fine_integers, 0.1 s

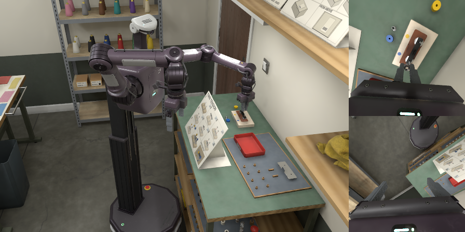R 396 -347 497, 0 0 -100, 0 100 0, 110. L 539 469 117, 0 0 -100, 63 78 0, 15. Base. Camera 830 -1355 1238, -33 77 -55, 92 39 -1
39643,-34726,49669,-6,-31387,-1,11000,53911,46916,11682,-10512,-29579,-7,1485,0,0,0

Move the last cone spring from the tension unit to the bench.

39574,-34735,49685,-7,-31404,-13,11000,50523,44971,12091,-11918,-29036,5,724,-6,-8,-1
